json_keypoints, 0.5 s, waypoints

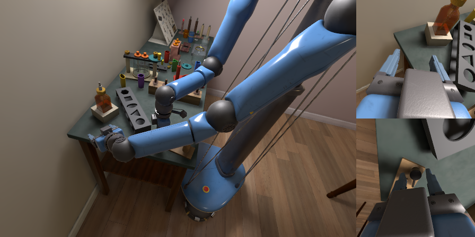R 427 34 805, -1 0 -100, 4 -100 0, 50. L 677 47 850, 43 -75 -51, -87 -50 1, 76. Base. Camera 552 532 1439, -26 -65 -71, -97 21 15
{"right": {"points": [428.1, 34.2, 924.7, 426.2, 68.8, 804.7, 428.7, -0.7, 804.8]}, "left": {"points": [625.0, 136.6, 910.8, 635.0, 22.8, 850.3, 718.1, 70.8, 849.8]}, "base": [0.0, 0.0, 0.000]}

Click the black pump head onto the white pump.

{"right": {"points": [427.3, 34.0, 917.3, 427.3, 48.8, 797.3, 428.3, 19.3, 797.3]}, "left": {"points": [625.0, 136.6, 910.7, 634.9, 22.8, 850.3, 718.0, 70.8, 849.8]}, "base": [0.0, 0.1, 0.000]}
